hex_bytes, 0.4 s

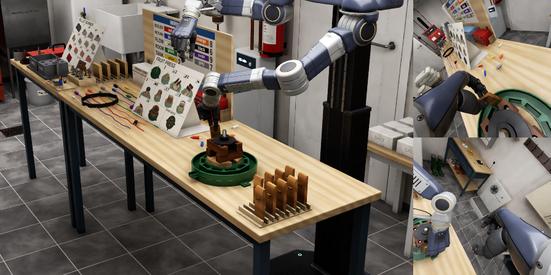R -75 546 2168, 0 100 0, -45 0 -89, 28, tips 15 17 125, 15 77 125, 6 44 74, -10 40 66, -21 39 60. L 23 819 2170, 10 99 4, 26 1 -96, 7, tips 15 -36 124, 23 -57 126, 6 -58 125, -10 -43 56, -22 -42 51. Base. Camera 979, 0 37 93, 100 1 0

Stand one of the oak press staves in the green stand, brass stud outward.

800800800800800800B538008008008008008008008008008008008008008008008467F786380077D804FFF800800800800800800800800800800800800800800800800800800
